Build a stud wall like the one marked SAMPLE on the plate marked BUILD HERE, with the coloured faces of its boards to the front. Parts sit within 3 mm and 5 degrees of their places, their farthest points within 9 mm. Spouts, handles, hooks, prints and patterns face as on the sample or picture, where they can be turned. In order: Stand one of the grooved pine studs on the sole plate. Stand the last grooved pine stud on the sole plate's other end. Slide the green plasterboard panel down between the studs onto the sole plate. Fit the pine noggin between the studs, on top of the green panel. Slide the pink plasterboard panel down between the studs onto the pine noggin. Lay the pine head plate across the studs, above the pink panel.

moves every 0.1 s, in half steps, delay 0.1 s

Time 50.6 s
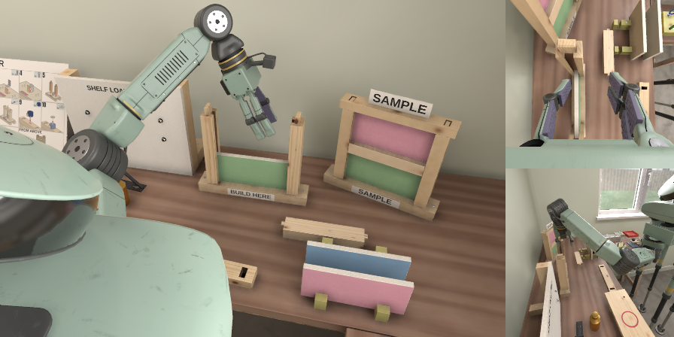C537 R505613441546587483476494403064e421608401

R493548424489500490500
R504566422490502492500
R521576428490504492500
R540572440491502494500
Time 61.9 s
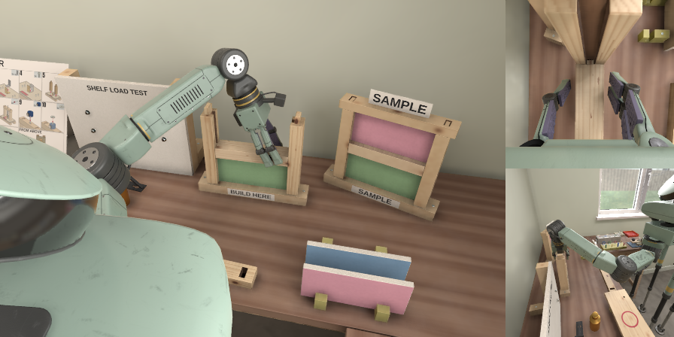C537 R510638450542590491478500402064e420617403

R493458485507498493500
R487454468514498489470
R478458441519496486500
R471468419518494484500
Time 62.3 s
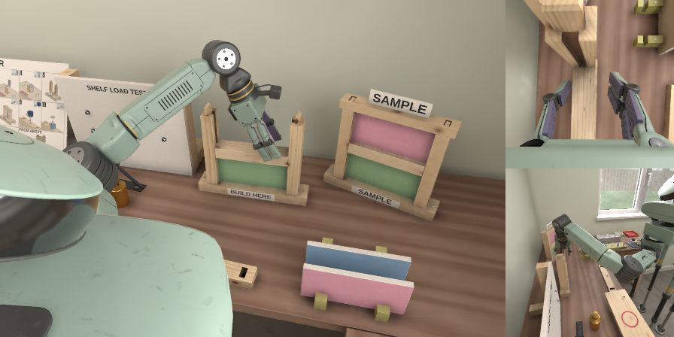C537 R508630446547588498480509402063e414615401

R472478402518496484500
R484486397517498485500e425526459
R502496393513498487500
R521502398508498490500
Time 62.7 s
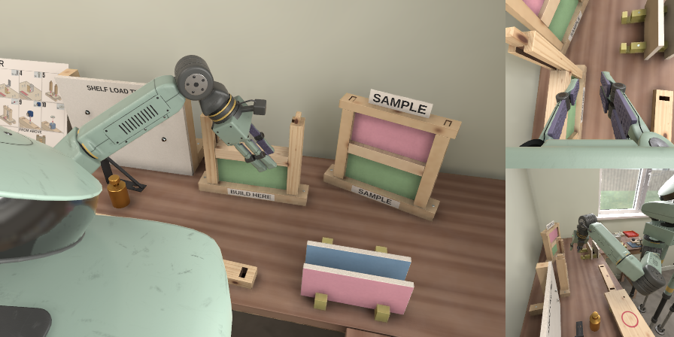C537 R504626425557582512485524404034e396618392

R545508402503500493500
R561512408500500496500
R571514416496502498500
R572514418493504500500
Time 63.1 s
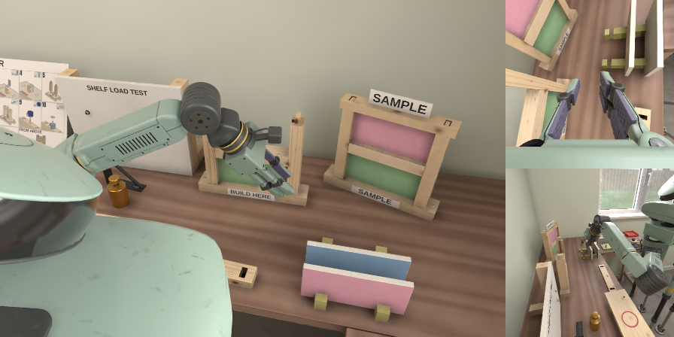C537 R514627405560579515487528405034e394617390

R573512417491504501500
R569510418488504500500
R568510416485506502500
R567510414483506503500
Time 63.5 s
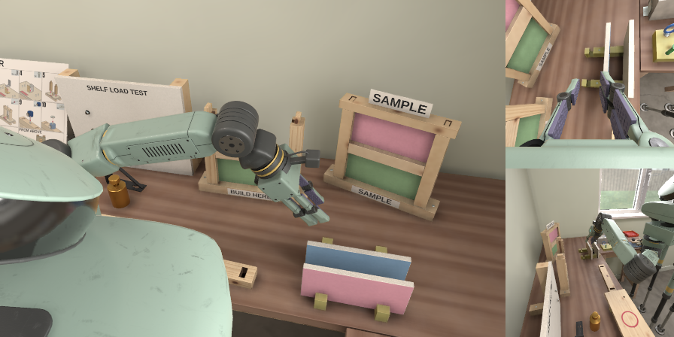C537 R529630387560580508485521403034e406609395

R564510413483506503500
R557514418482506504500
R546518437480506503500
R530522458482506502500
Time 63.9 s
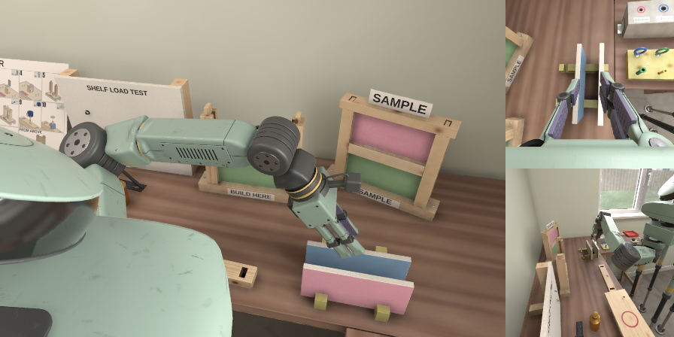C537 R542633369557582495480508402034e422603400

R516524476488504500500
R507524489493504500500e514526510
R502514496
hold
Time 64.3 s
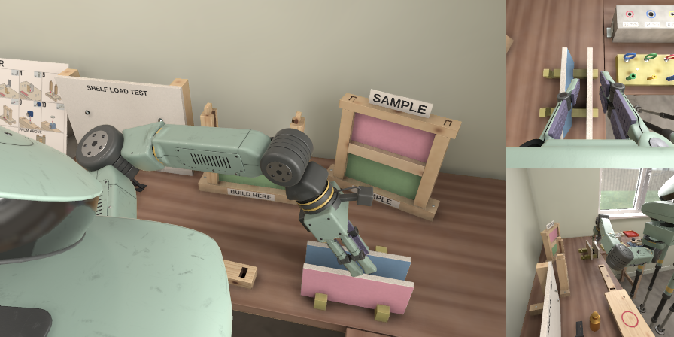C537 R545637365556582488477501403034e428607403

hold
hold
R501510502
R503522501
R506540499
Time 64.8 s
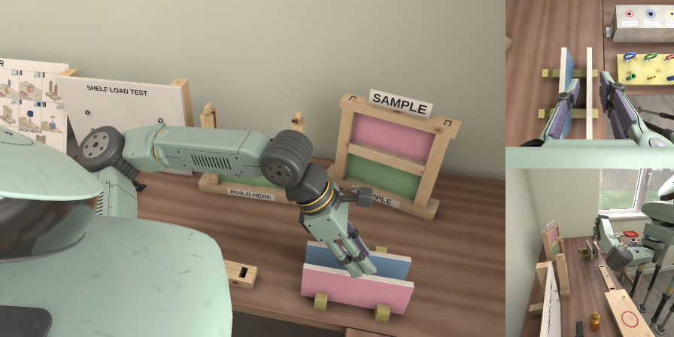C537 R545638365556582487477500403034e428608403

R510550496
R508554498
R506552499500500500489
R502540499
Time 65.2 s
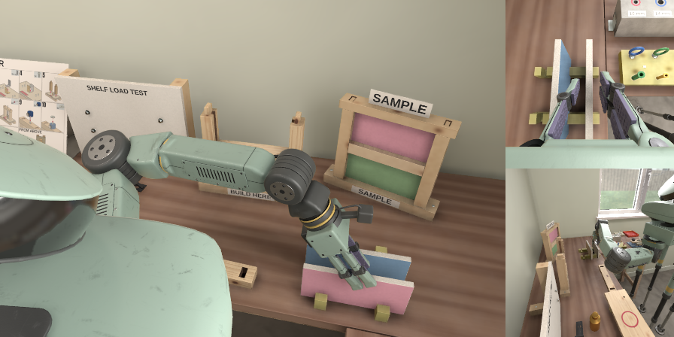C537 R547648364556582487477500403034e429611404

R500528500
R498514501
hold
hold
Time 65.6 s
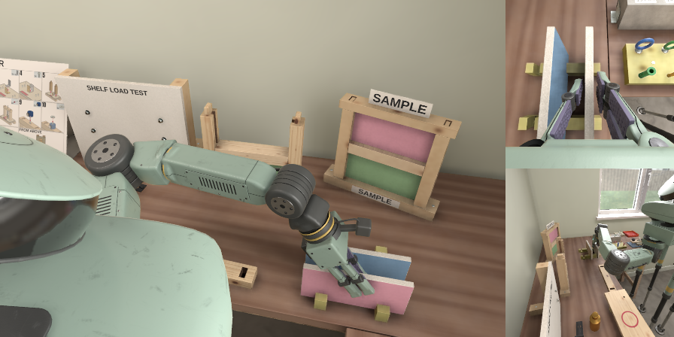C537 R547654364556582487477500403023e429614405

R502498499500500500477
hold
R500500500
hold
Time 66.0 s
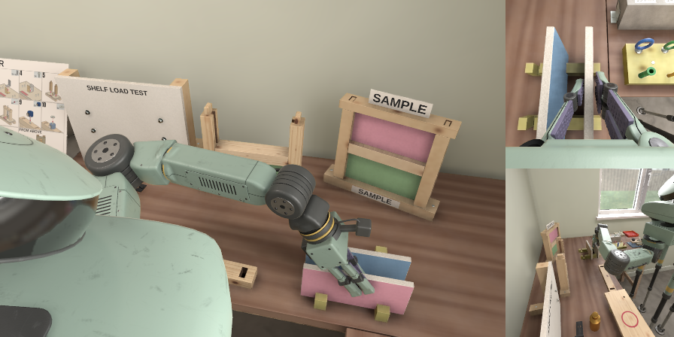C537 R547654364556582487477500403015e429613405

hold
hold
hold
hold
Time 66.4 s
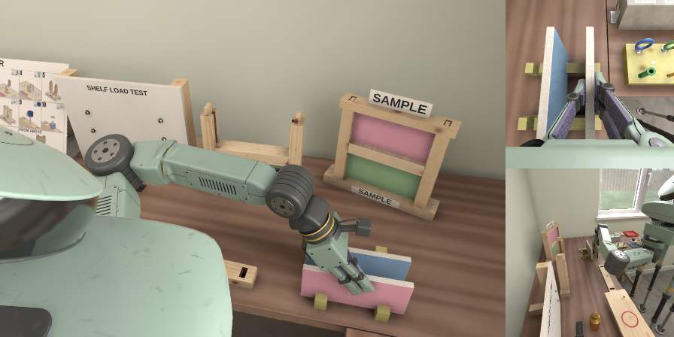C537 R547654364556582487477500403012e429613405

hold
hold
R500486500
R498472501
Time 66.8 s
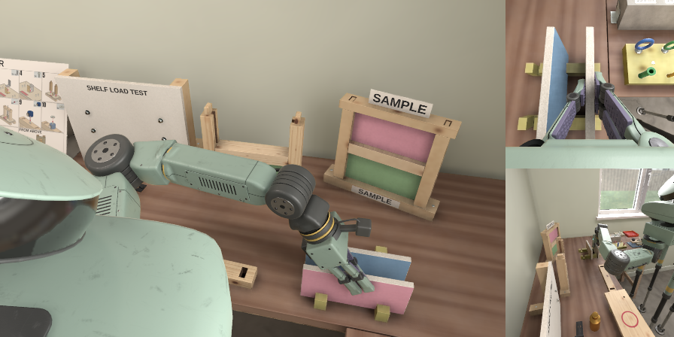C537 R547654364556582487477500403011e429613405

R498454501
R498440504497502499500
R485426514494502494500
R472416527492502491500
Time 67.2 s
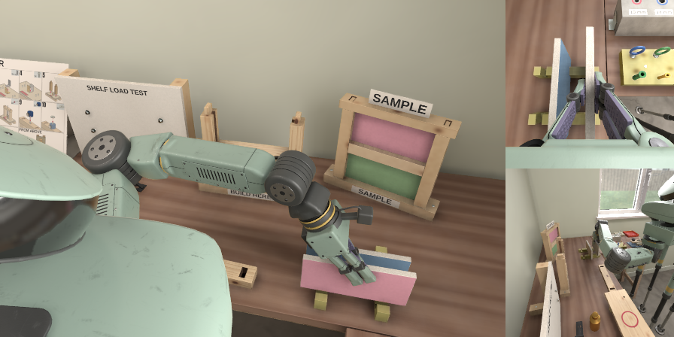C537 R547646365556582486476500403011e429610404

R458416538489502490500
R449416548490502492500
R447420556493502493500
R449422562494502494500
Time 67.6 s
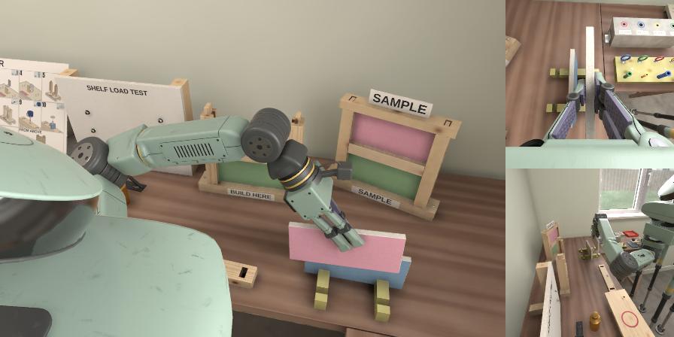C537 R539628372561577480475495403011e419614402

R454428566494502494500
R458430573495500496500
R462434580
R464438586
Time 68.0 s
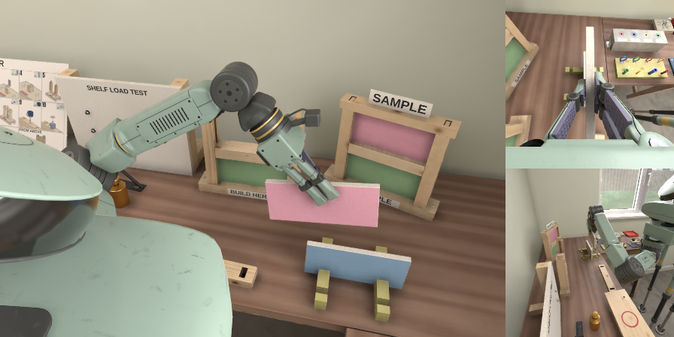C537 R528612386564573476474492404011e413616400

R465444588
R463450593
R463456596504498502500
R459460598505498504500
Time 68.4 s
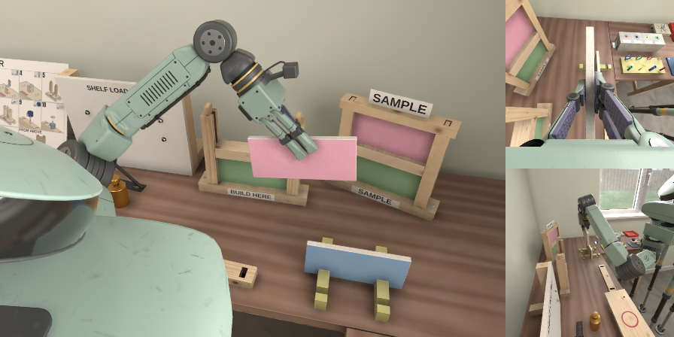C537 R520600404564573476474492404011e413612400

R457464597506498506500
R456468600506498506500
R456472600506498506500
R455476598506498506500
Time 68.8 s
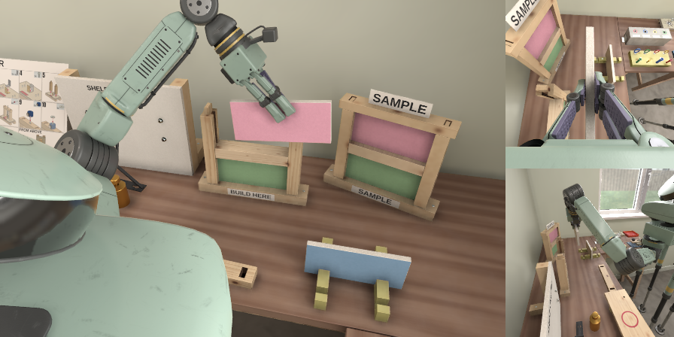C537 R511592425562575479474494404011e418606399

R456480596507496507500
R459486589510496508500
R467494572509498506500
R475502555507498507500
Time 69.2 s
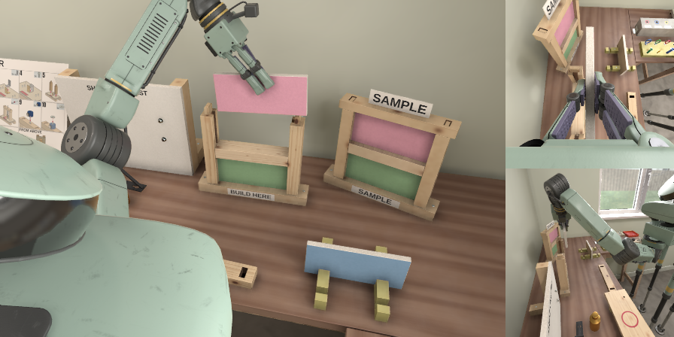C537 R502587444559579482475497403011e426598399

R484510538506496506500
R492516521506498506500
R496512509
hold
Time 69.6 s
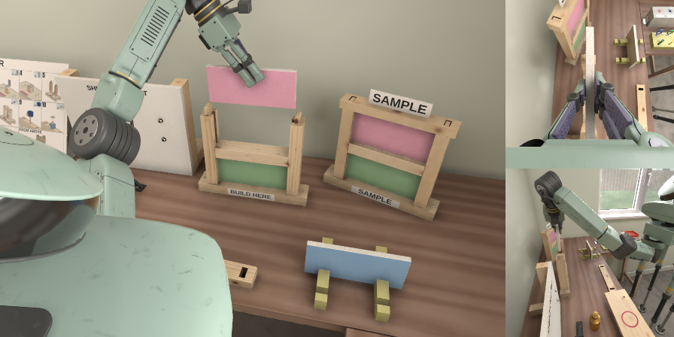C537 R498588453557581486477500403011e430595399

hold
hold
R500502500
R501506502500498500500
R503510501
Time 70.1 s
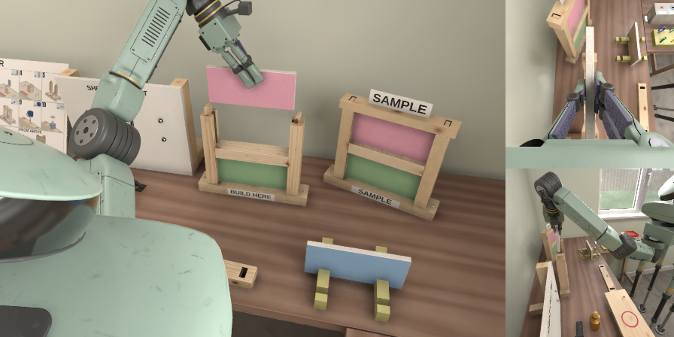C537 R498589453556582487477500403011e430595399

R503510501
R502510499
R502510499
R500512500
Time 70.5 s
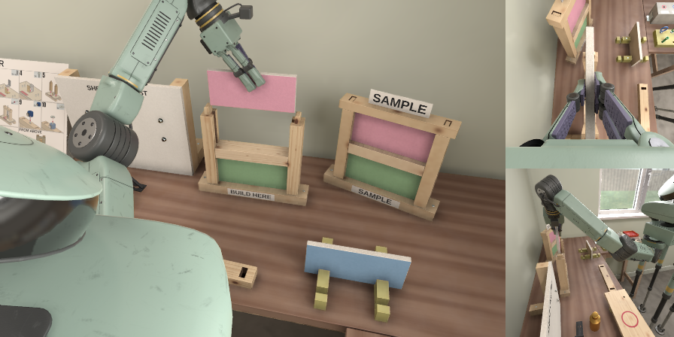C537 R498591453556582487477500403011e428597399

R500512500
R500512500
R500510500
R500510500
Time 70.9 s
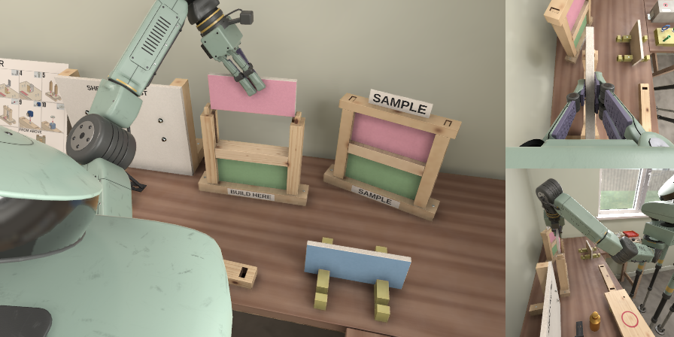C537 R498594453556582487477500403011e427599400

R500510500
R500512500
R500512500
R500512500
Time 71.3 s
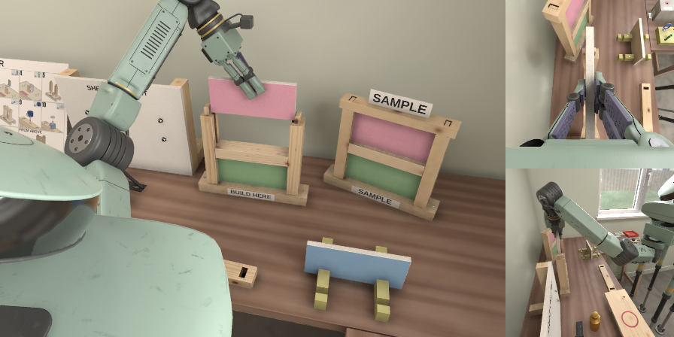C537 R498596453556582487477500403011e425600400

R498512501
R500512500
hold
R501500502500500504500
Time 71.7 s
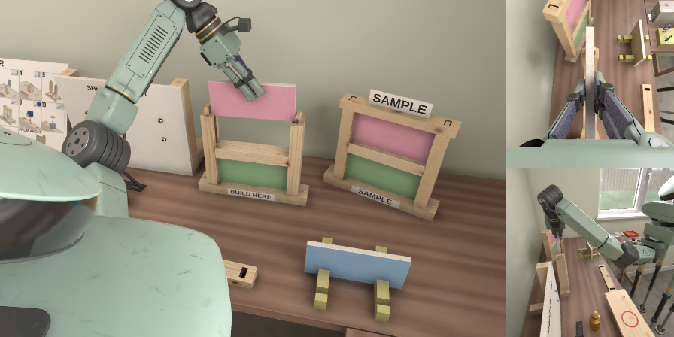C537 R498597453558580487478501403011e423602400

hold
hold
hold
R500502500
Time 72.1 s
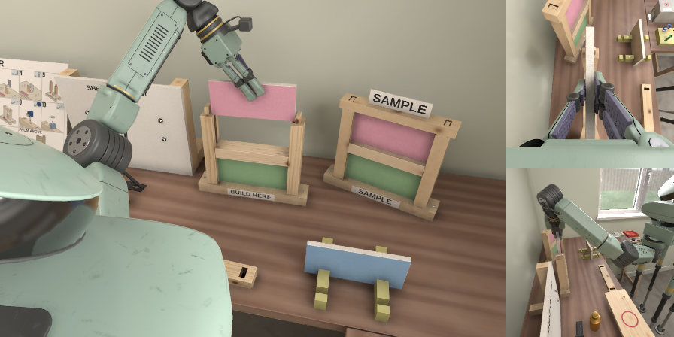C537 R498597453557581487477500403011e424602400

hold
R500504500500500504500
R501506502500500507500
R499510503
R498514501
R498516501
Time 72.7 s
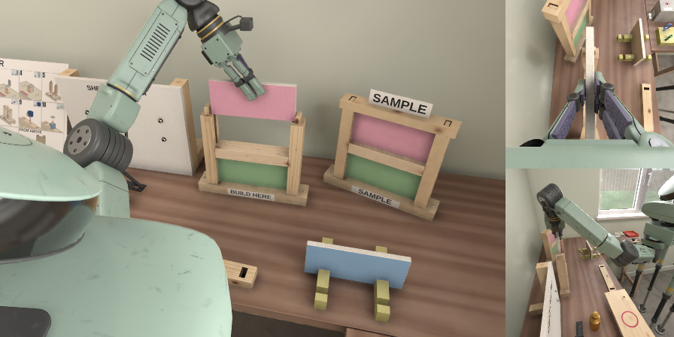C537 R498597453557581487477500403011e425601400

R501500502500500500500
R501500502499500503500
R503498501
hold
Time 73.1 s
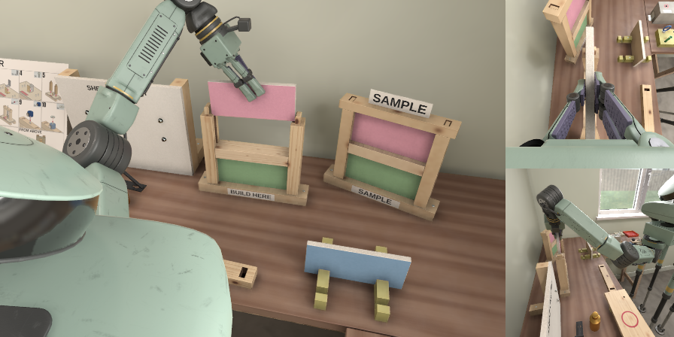C537 R498597453558580487478500403011e424602400

hold
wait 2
R499502498501502502500
R498504497
R498510497499504503500
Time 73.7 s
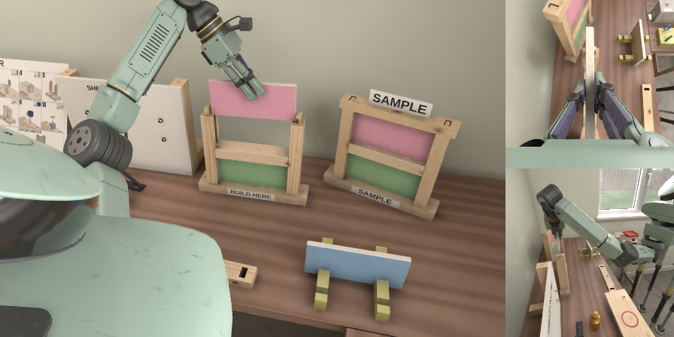C537 R498597453557581487478500403011e424602400

R499512498499502506500
R502512499
R500500500499500503500
hold
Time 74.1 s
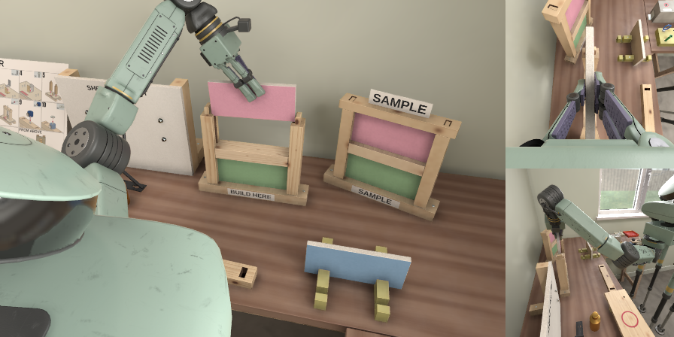C537 R498597453558580487477501403011e423602400

hold
hold
hold
hold
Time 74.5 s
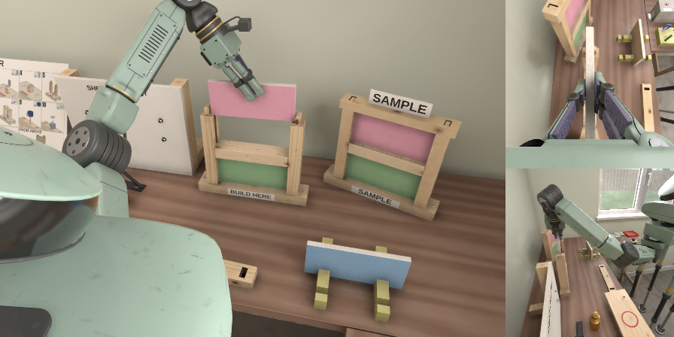C537 R498597453558581487477501403011e424602400

R500496500499502503500
R499492498
R502490499
R502492499
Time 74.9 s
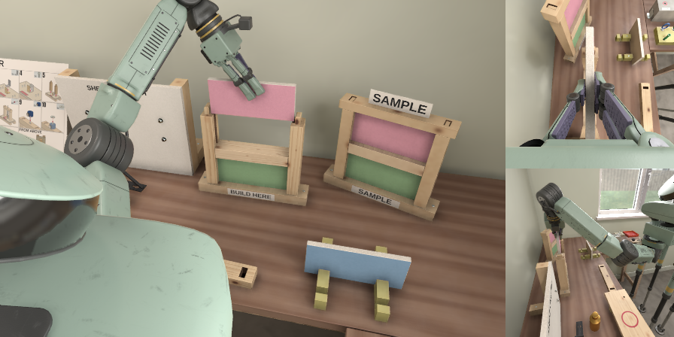C537 R498596453557581486476500403011e425601400

R500496500
hold
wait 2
R502500499499502503500
R502502499
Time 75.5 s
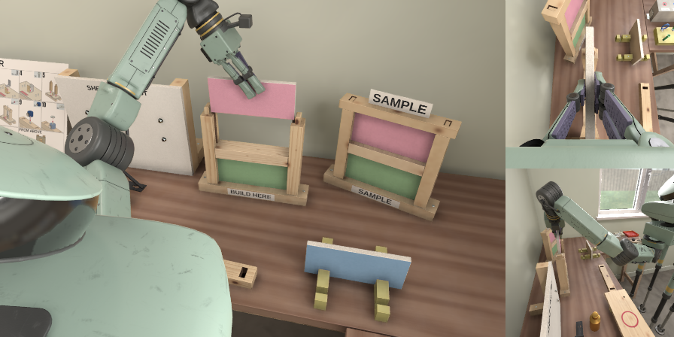C537 R498595453557581486476500403011e426600400

R502504499
R498506501
R498508501
R500510500
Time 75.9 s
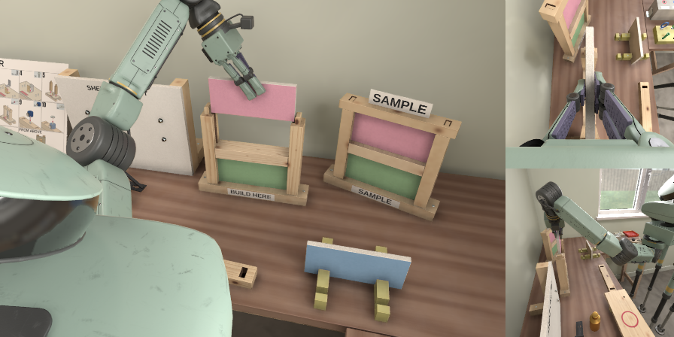C537 R498596453555582485475499403011e426600400

R500512500
R499510498
hold
hold
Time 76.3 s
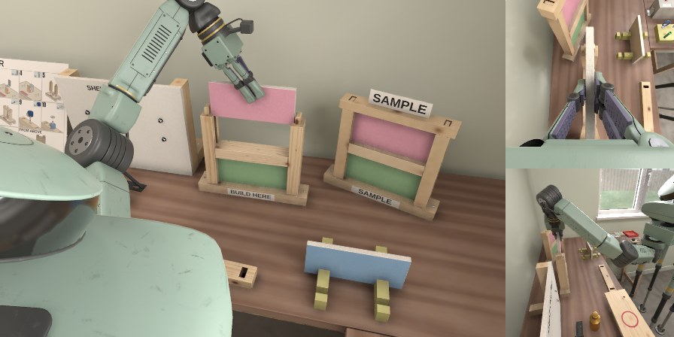C537 R498598453555582485476499403011e425602400

hold
R500510500
R500524500
R500544500
R498556501
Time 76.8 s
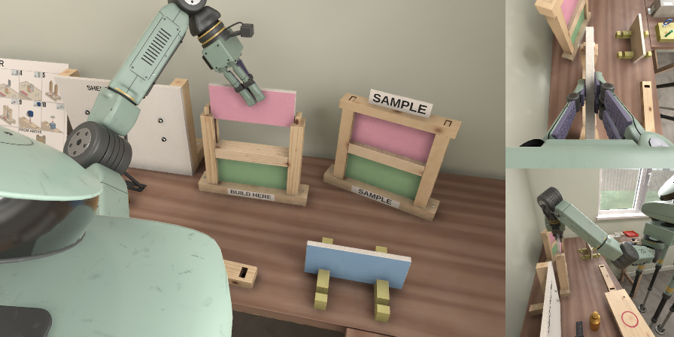C537 R498601453555582486475500403011e423604401

R500562500
R500558500
R500546500
R498534501
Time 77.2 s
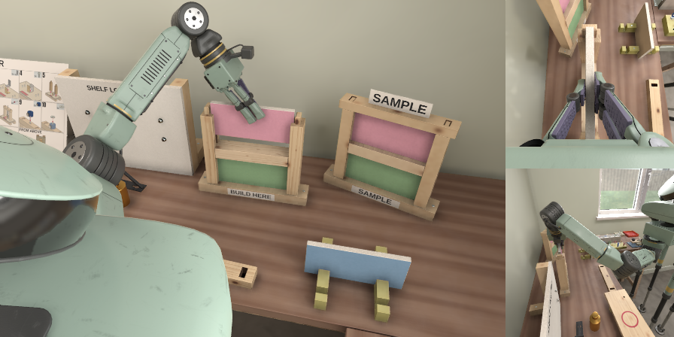C537 R498613453556582486475500403011e418612401

R500524500
R500518500
R500510500
hold
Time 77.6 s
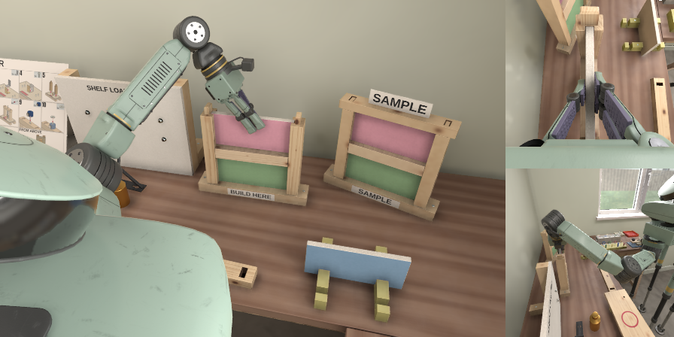C537 R498619453556582486476499403011e416616402

hold
R500502500
R500506500
R500508500
R500500500
hold
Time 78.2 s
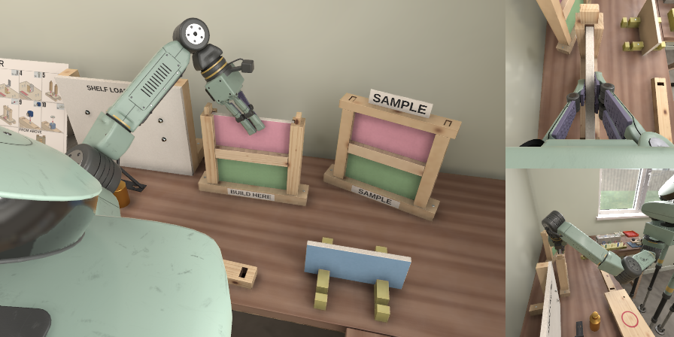C537 R498619453556582486476500403011e415617402

hold
hold
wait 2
R500500500500500500522
hold
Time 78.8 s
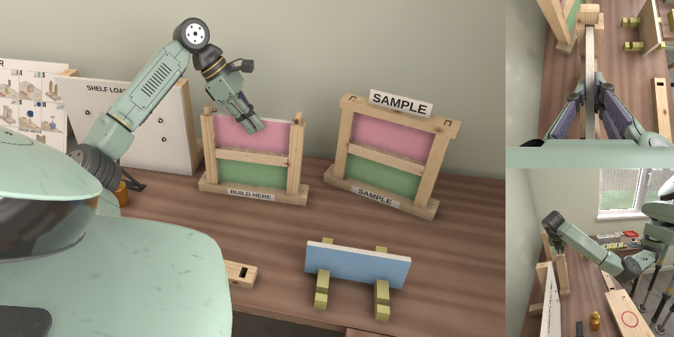C537 R498619453556582486476499403011e415616402

hold
hold
hold
hold
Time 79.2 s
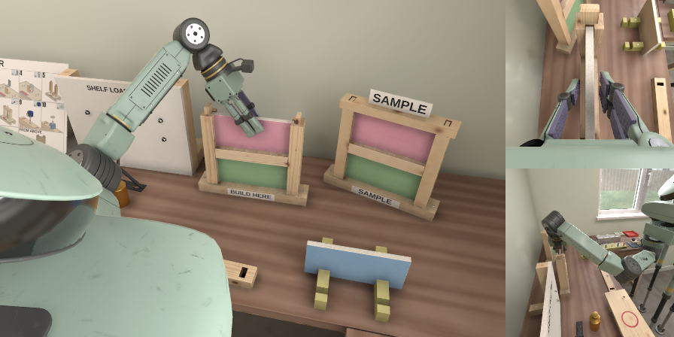C537 R498619453556582486476499403034e415616402

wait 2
R500486500
R500468500502498499500
R500444496508498498500
R498428489514496496530
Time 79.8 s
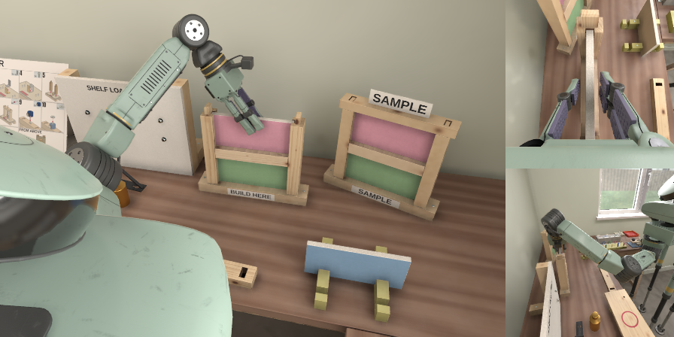C537 R498616453556582486476500403034e416615401

R495430480519494493500
R491446470523492491500
R485474453528490488500
R479504435529490487500
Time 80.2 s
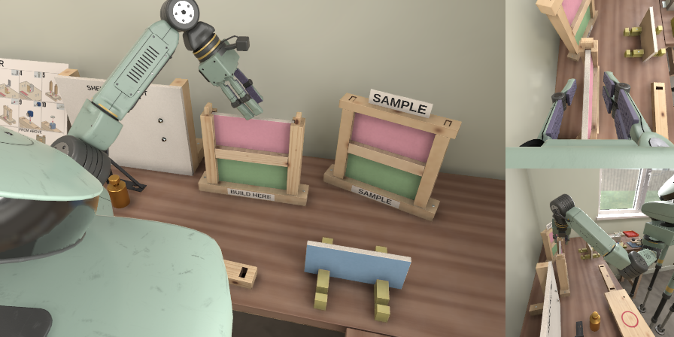C537 R497604450559581497479511403045e411609398

R473534422529490487500
R470552417528492488500
R464564419524494493500
R457568423515498498500
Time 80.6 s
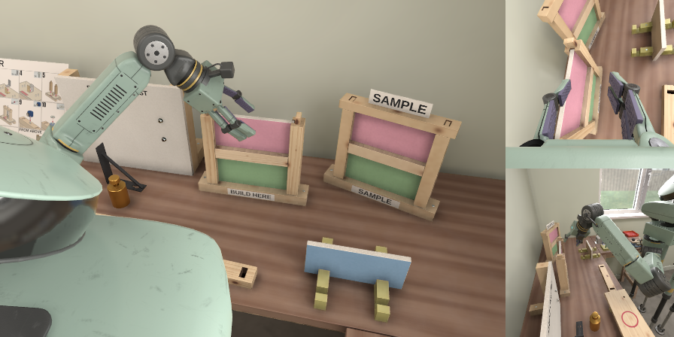C537 R492608433566572521490536407064e389621387

R450570427503502505500
R446572428492506510500
R443572427484506512500
R444572424479508515500
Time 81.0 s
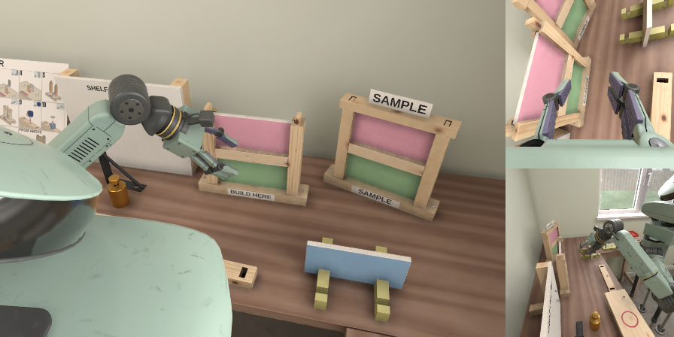C537 R482622418565572525490541410064e376633375

R445572426474510516500
R447572425474510516500
R448572427472510515500
R451570432470510516500
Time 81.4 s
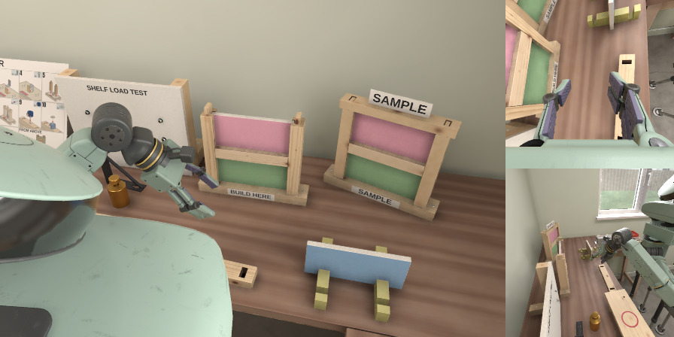C537 R471637402558581511481526405064e369642365

R461560449472510515500
R474550465475508513500
R487538482482506509500
R495530491489504505500
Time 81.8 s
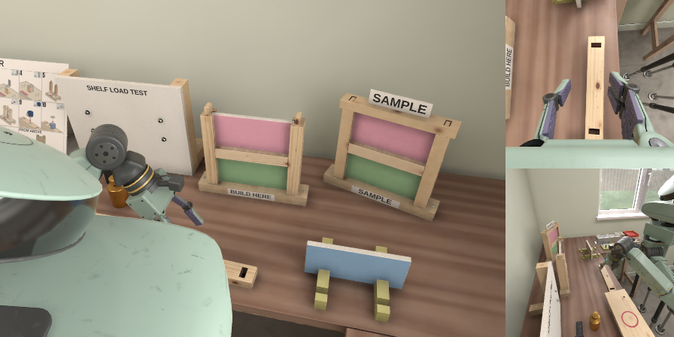C537 R462650391550586492474506404064e367648358

R498516497495502503500
hold
hold
hold
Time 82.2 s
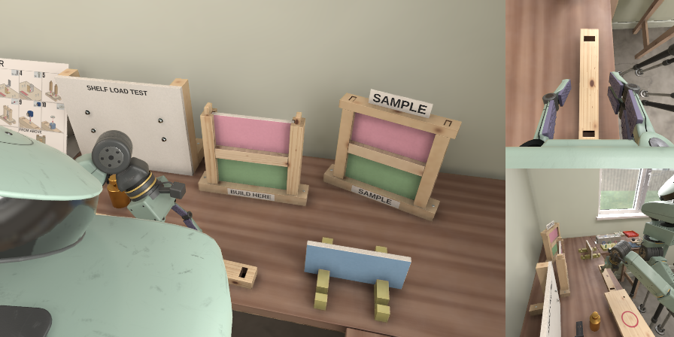C537 R462654389548587486472500404064e367649358

Re493482493
Re483456480
R500500500e479442473
Re480444472
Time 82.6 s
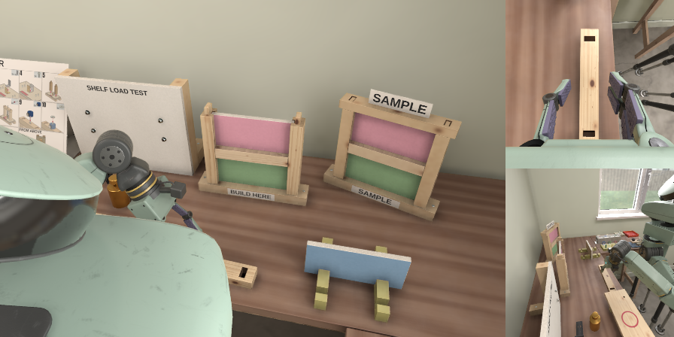C537 R462654389548587486472500404064e365645357

hold
hold
hold
R502514499e501502497
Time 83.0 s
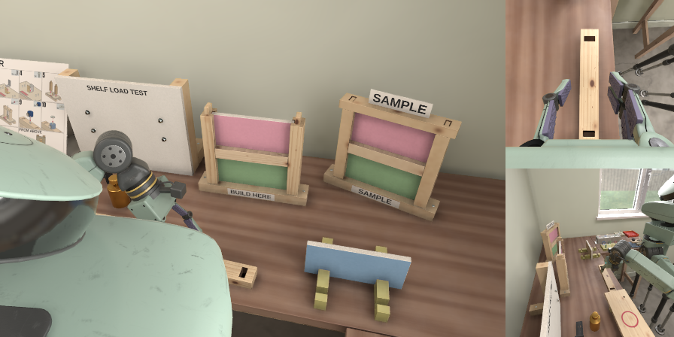C537 R462654389548587486472500404064e363638353

R505530497e499512494
R508548498e501524494
R508558498500500500491
R505554497
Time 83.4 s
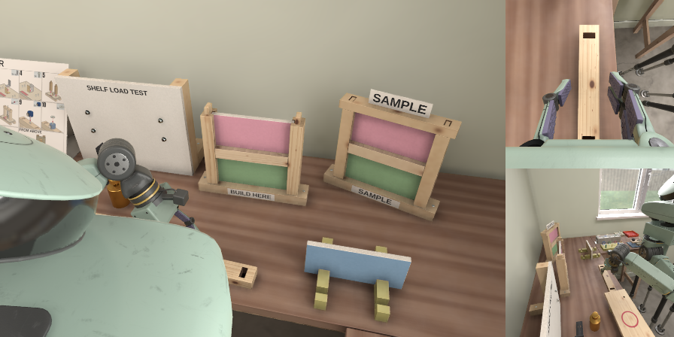C537 R463659389548587486472500404064e363640352

R502540499
R500520500
R500506500500500500500
hold
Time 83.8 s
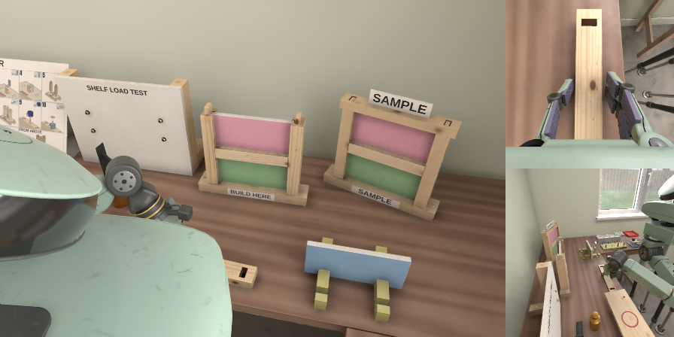C537 R463668389548587486472500404055e363646351

R500500500500500500460
R500500500500500500460
R500500500500500500460
R500500500500500500460
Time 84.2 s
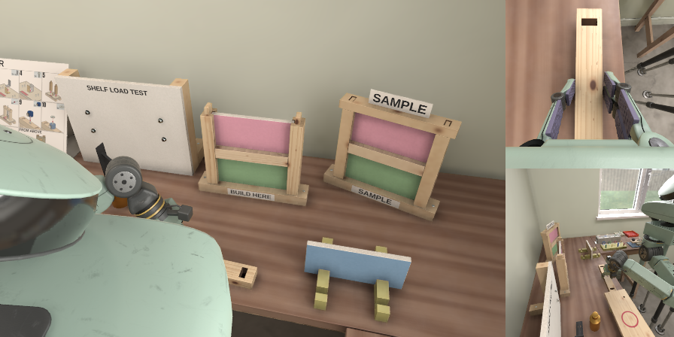C537 R463668389548587486472500404044e363646351

R500500500500500500490
R500500500500500500490
R500500500500500500490
hold
